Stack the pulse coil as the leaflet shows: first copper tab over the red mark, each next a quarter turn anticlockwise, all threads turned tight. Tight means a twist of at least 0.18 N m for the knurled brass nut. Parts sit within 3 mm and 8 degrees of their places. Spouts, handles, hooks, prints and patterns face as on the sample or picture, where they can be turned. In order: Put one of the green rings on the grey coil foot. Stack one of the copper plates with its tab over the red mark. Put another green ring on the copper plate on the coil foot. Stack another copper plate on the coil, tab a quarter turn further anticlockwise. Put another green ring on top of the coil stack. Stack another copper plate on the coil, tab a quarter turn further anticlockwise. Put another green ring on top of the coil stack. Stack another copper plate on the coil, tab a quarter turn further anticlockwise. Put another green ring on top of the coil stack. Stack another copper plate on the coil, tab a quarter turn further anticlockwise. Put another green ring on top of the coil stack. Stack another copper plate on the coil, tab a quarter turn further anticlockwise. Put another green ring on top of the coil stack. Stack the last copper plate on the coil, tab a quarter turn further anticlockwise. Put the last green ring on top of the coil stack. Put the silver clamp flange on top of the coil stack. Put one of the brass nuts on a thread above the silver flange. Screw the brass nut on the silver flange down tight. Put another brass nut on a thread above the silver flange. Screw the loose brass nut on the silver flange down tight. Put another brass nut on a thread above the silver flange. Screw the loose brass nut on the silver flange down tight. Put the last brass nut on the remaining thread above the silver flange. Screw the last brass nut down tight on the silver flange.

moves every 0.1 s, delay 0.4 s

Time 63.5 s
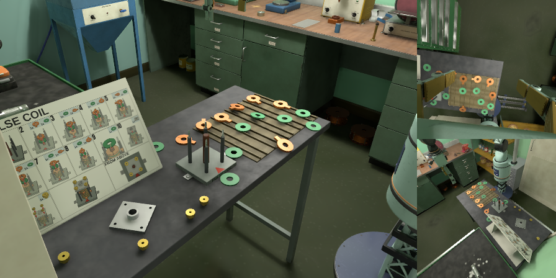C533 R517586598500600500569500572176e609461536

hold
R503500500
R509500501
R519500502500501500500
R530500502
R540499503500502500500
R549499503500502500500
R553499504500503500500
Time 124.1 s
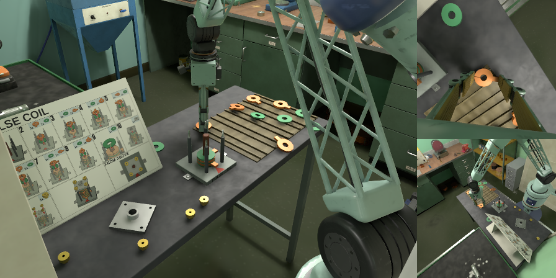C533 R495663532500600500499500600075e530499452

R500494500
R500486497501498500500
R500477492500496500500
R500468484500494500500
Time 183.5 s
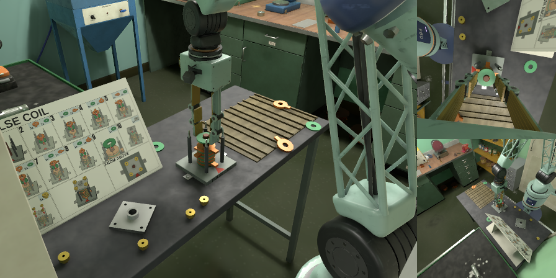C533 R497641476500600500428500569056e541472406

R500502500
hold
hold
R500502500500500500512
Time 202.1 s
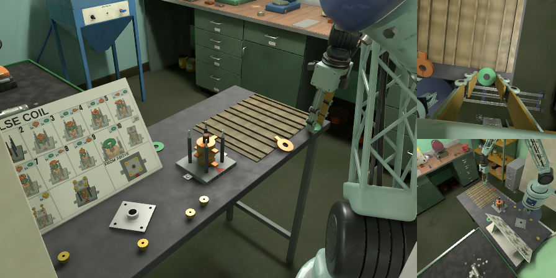C533 R599666533492599508569500573056e591493451

hold
R499497500
R498491499
R494482496
R488474493
R479465489499500499500
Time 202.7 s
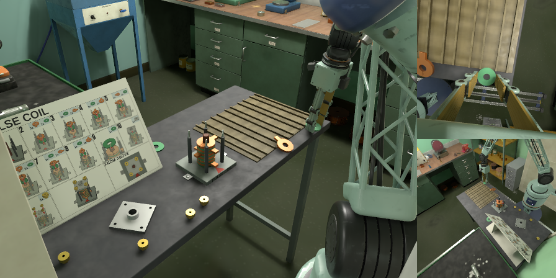C533 R599666533492599508569500573056e591493451

R472460485
R466458481
R463458478498500500500
R461462477
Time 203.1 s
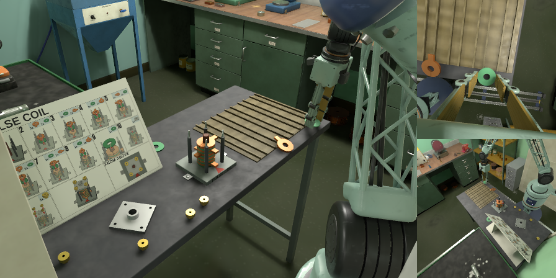C533 R597659531492599508569499573056e588489445

R460467478497500500500
R460476478
R460485477
R461493477498500501500
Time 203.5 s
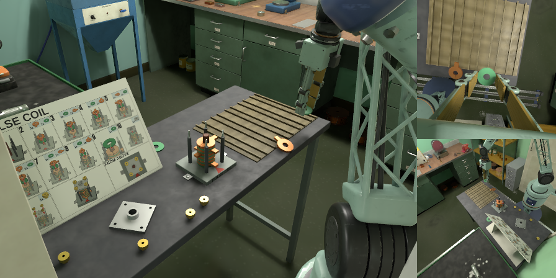C533 R583642524494600508569498572056e579479429

R460498478
R460501478497499501500
R460500477
R460500477498500501500
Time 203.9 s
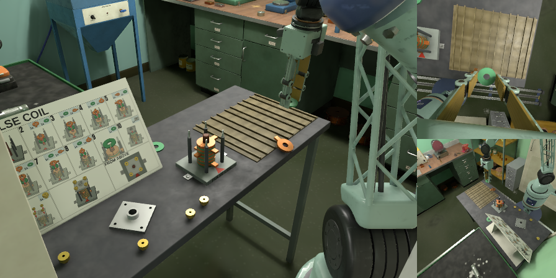C533 R566631514496600506569498572056e571473416

R460501477498500500500
R460501478
R460501477498500501500
R460500477498500501500
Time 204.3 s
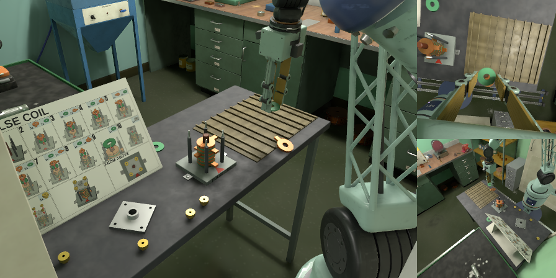C533 R549630504497600505569499573056e564471410

R460501478
R460501477498500501500
R460501477
R460501477497500501500
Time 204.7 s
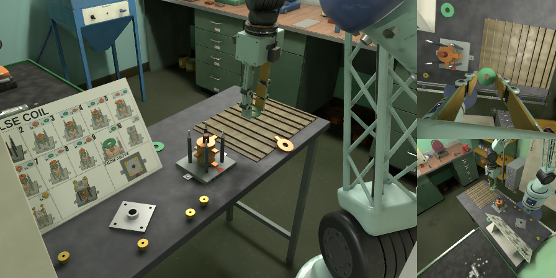C533 R533630495499600504569498572056e558470405

R462502478
R467507481
R473511484
R480514489498500501500
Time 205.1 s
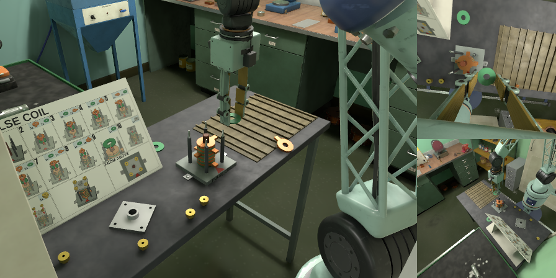C533 R516630485501600503569497572056e552469400

R487512493
R494508497
R498504499
R500502500
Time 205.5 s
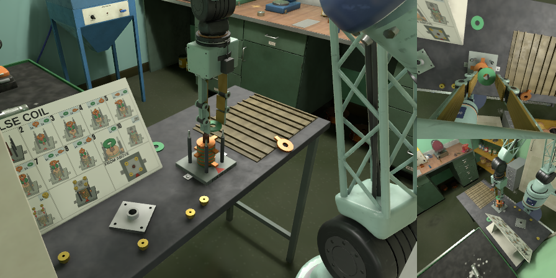C533 R502632477501600502569498572056e546470400

hold
hold
hold
R499502501
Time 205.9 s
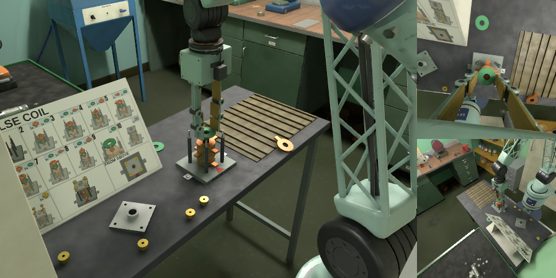C533 R498636475501600500569500572056e543471402

R499504501
R499506500
R500508500
R500513500
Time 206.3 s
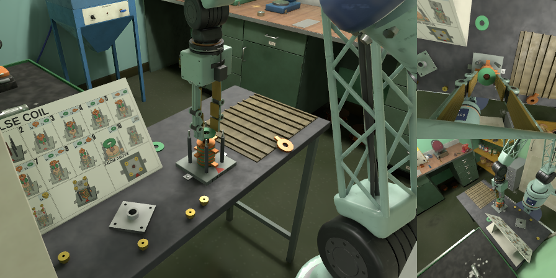C533 R498636475500600500569500572056e544471402

R500517500
R500513500
R500506500
R500502500
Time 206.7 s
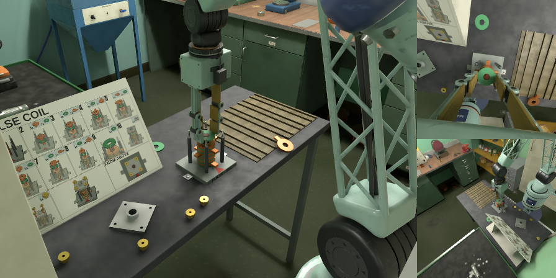C533 R498639475501600500569500572056e542472404

hold
R500502500500500500500
hold
R500502500500500500512
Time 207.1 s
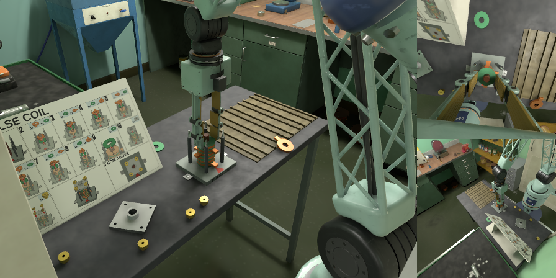C533 R498644475500600500569500572056e540473407

hold
hold
hold
hold
hold
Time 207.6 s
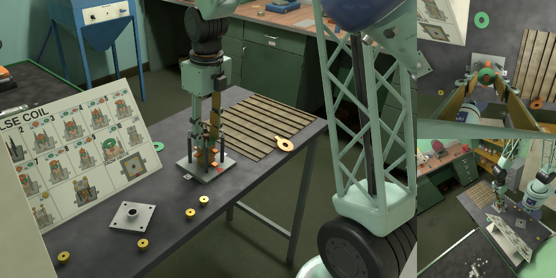C533 R498644475500600500569500572056e541473407

hold
hold
R501498500500500500506
R501494500
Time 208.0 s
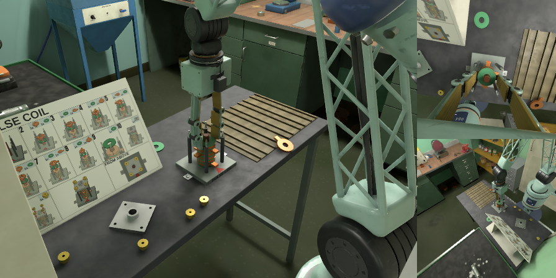C533 R498644475500600500569500572068e540473407

R501487500
R503482501
R509476503500500501500
R516474506501501502500
R524477508502502502500
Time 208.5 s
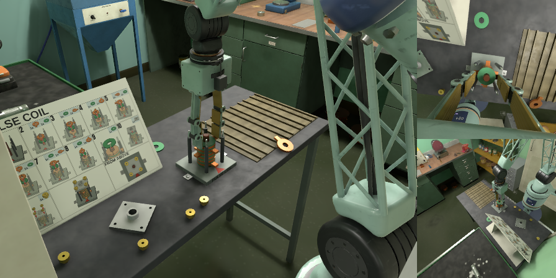C533 R498642475500600500569500572074e541473406

R530482510502501502500
R536489512502501502500
R539495513503502502500
R540502513503502502500
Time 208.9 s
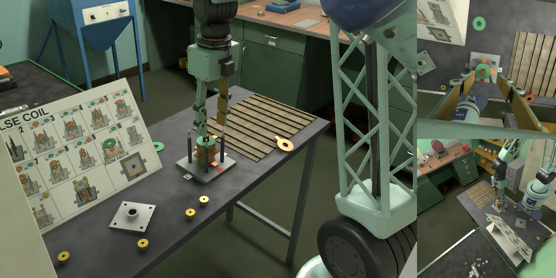C533 R503632477498600502570500572074e547470400

R541507513503502502500
R541514513504502502500
R541519513504502501500
R541524513504502501500
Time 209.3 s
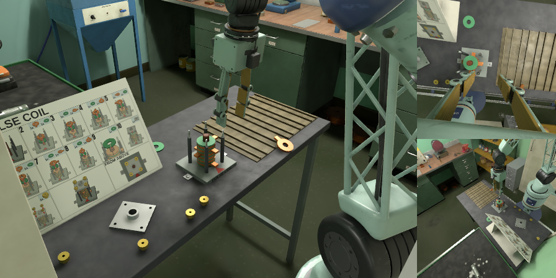C533 R518628482493600505571502570074e556467395

R540529514504502501500
R541533513504502501500
R541534513504503501500
R540532512503503501500
